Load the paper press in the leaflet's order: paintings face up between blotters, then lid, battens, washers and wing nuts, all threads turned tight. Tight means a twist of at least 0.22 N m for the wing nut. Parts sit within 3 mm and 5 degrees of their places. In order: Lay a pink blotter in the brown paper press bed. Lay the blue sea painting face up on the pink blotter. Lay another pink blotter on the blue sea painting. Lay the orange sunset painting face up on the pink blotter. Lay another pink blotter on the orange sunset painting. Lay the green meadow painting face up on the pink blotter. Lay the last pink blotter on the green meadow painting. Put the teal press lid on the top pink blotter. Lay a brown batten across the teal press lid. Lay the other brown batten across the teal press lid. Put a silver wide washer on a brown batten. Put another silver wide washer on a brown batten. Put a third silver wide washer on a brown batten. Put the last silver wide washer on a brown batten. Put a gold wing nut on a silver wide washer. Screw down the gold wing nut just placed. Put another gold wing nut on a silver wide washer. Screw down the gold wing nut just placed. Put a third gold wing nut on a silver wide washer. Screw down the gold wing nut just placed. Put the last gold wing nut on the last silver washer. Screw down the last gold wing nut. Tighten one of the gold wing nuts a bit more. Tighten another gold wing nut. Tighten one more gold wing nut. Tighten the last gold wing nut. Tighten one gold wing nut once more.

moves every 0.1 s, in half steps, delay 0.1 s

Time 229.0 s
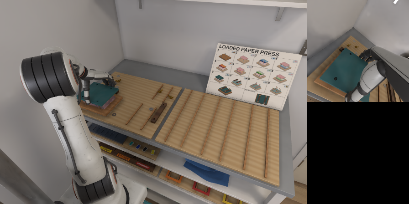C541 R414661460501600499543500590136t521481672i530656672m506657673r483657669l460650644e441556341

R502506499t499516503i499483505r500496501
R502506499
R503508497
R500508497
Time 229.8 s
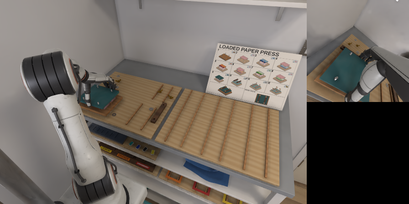C541 R414665460501600499543500590136t521481672i530656672m506657673r483656669l460650644e440556342

R500506497
R502508496
R502508499
R502506499
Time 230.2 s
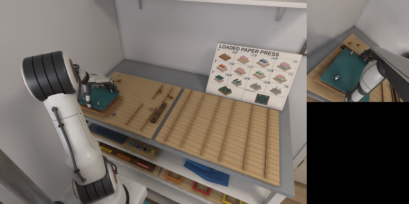C541 R414668460501600499543500590136t521481672i530656672m506657673r483656669l460650644e440556343

R502504499
hold
hold
Rt499510502i500489503m501496501r500498501
Rt500502500i500497501m500499500r500499500
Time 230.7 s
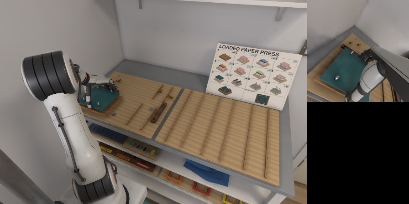C541 R414668460501600500543500590136t521480672i530657672m506657672r483657669l460650644e440556344

Rt500499500i500501500m500501500r500501500l500501500
Rt500499499i500501499m500501499r500501499l500502499
Rt500498498i500501498m500502498r500502498l500502498
Rt500498498i500502498m500503498r500503498l500503498
Rt500497498i500503498m500503498r500503498
Rt500497499i500502499m500501500r500503498l500503498
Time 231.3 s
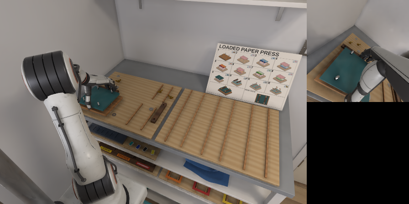C541 R414669460501600499543500590136t522477670i530660670m506661670r483660667l459654641e439556344

Rt500497499i500501500l501505496
Rt500497499
hold
Rt500498500m500501500
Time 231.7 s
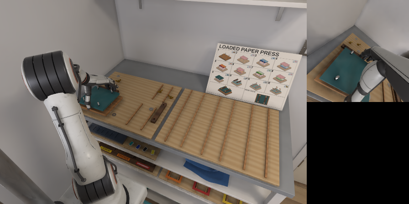C541 R414669460501600499543500590136t521472668i530661669m506661671r482662665l460659637e440556344

Rt500499500
R500494500500498500500t500501501i500499501m500499501r500499501l500499501
R501482507500494500500
R501472523500488500500i500499501
R501474552500474500500i500499500
R500482579500460500500
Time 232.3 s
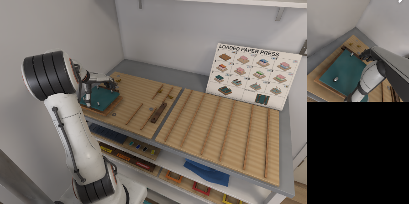C541 R414665463501600499539500592136t522473669i530660670m506661671r483661666l460658638e440556344

R500490588501456502500
R501492584501458502500
R502492578504460502500
R502492572504462502500
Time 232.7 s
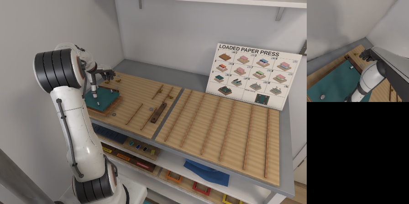C541 R413663481502600498508502600136t521473669i530660670m506660671r483661666l460658638e440560355

R503494561504462502500
R502496554503462503500
R503496543503462503500
R503494537503460503500
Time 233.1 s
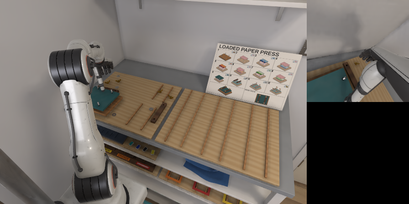C541 R413663495502600499478502598136t521473669i530660670m506660671r483661666l460658638e441566367

R504494526503454503500
R505494514503450503500
R506494498501448504500
R507494483500446503500
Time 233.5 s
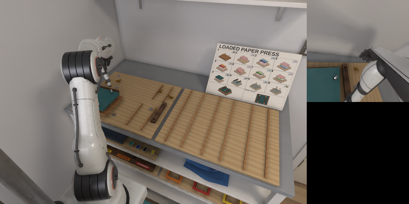C541 R413662502502600500446501584136t521473669i530660670m506660671r483661666l460658638e444571376

R507500475500446503500
R508510469497448503500
R508528469497454503500
R505542475497462503500
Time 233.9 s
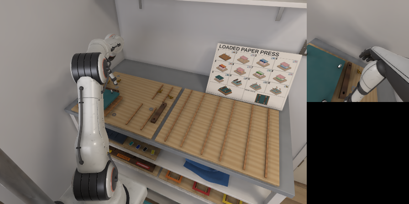C541 R415662497501600501416500555136t521473669i530660670m506660671r482661666l460658638e447575382

R503544482497478500500
R502534490497492500500
R500516494498498501500
hold
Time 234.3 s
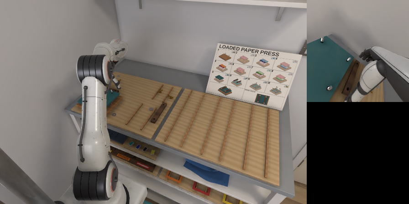C541 R415671494500600500407500538136t521473669i530660670m506660671r482661666l460658638e448579386

hold
hold
hold
R500510497
R500520497
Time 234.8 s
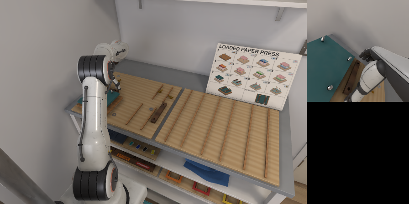C541 R415672494500600500407500538136t521473669i530660670m506660671r482661666l460658638e449580386

R500524497
R500520497
R500518497
R500516497
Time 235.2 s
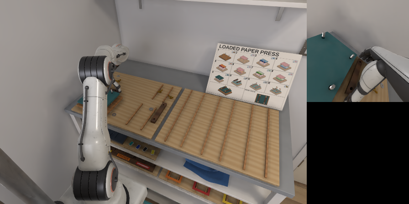C541 R415678494500600500407500538136t521473669i530660670m506660671r482661666l460658638e449581388

hold
hold
hold
Rt500502501i500498501m500498501r500498502l500498502
Rt500504501i500499500m500499500
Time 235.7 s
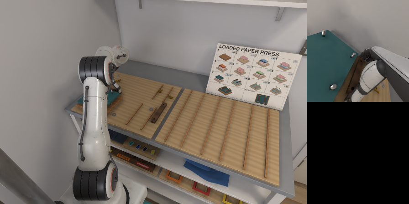C541 R415679494500600500407500538136t521473669i530660670m506660671r482661666l460658638e449582388

Rt500508503i500497501m500497501r500496502l500496502
Rt500513504i500495502m500496501
Rt500513504i500495502m500496501r500496502l500497502
Ri500495502
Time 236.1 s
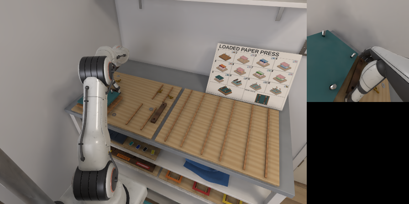C541 R415679494500600500407500538136t521479671i530657671m506658672r483657668l460653641e449581388

Rt500509502i500494502
Rt500510503i500493503m500496501l500499501
Rr500499501
Ri499492503m500495501l500499501
hold
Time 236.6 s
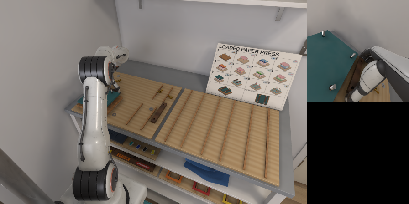C541 R415679494500600500407500538136t521480672i530657671m506658672r483654670l460651643e448582388

R503498497
R503482497
R502460499500502500500
R496430501501512502500
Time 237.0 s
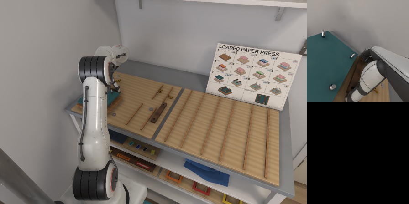C541 R415677494500600499407500538136t521480672i530657671m506657672r483654671l460651643e449581388

R489414502501524502500
R481422503500540500500
R478440506500550500500
R478460506502554499500
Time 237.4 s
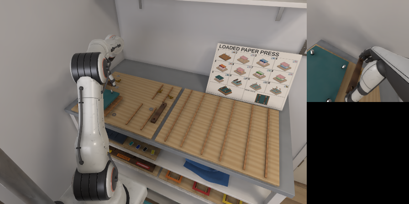C541 R412661495499600499419500559136t521480672i529657671m506657672r483654671l460651643e447574381

R477474501502554499500
R478480496502552499500
R480480489502550499500
R483480480503546500500
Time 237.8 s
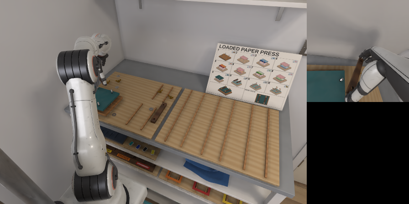C541 R408656496500600499449501586136t521480672i529657671m506657672r483654671l460651643e443568371

R483482472502544499500
R484484466502542499500
R486484462502540499500
R486484454500542497500
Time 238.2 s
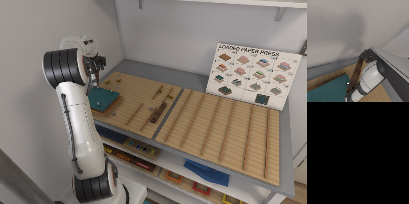C541 R404652490499600500481500598136t521480672i529657671m506657672r483654671l460651643e440563361

R487484445500544497500
R487488437499548498500
R486494430497552497500
R487510434497548497500
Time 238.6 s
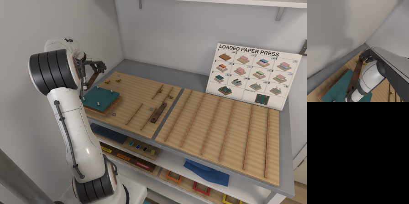C541 R401649478498600501518499598136t521480672i529657671m506657672r483654671l460651643e438559351

R490528443499542498500
R494540460497526497500
R497536481497510497500
R502524493
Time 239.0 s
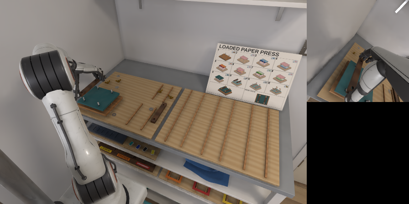C541 R399655468500600501543499590136t521480672i529657671m506657672r483654671l460651643e436558347

hold
hold
hold
hold
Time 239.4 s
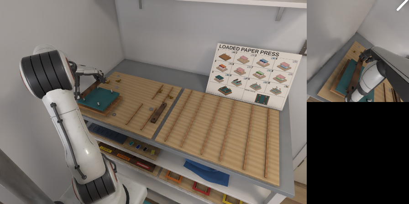C541 R399657467500600501543499590136t521480672i529657671m506657672r483654671l460651643e435558348

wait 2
R502500499
R500504500499500498500
R500508500
R502508499
R503508497i500492503m500495502r500499500l500499500
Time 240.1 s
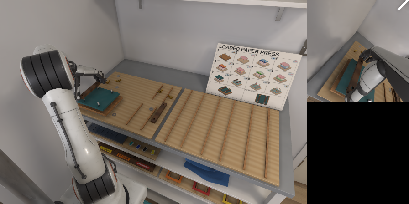C541 R399659468501600500543500590136t521480672i529657671m506657672r483654671l460651643e434559349

R500508497
R500508497
R502508499
R502508499
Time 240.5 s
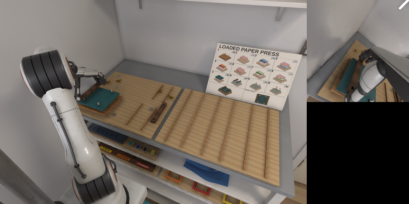C541 R399661468501600500543500590136t521480672i530657672m506657673r483653671l460650644e434559350

R502508499
R502508499
R502508499
R502506499
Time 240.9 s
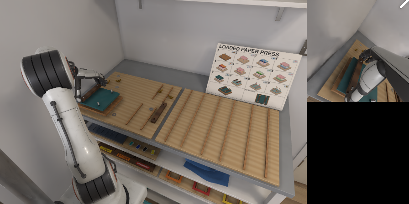C541 R399663468501600500543500590136t522480672i530657672m506657673r483653671l460650644e434559351

R500506497
R502508496
R503508497
R502506499
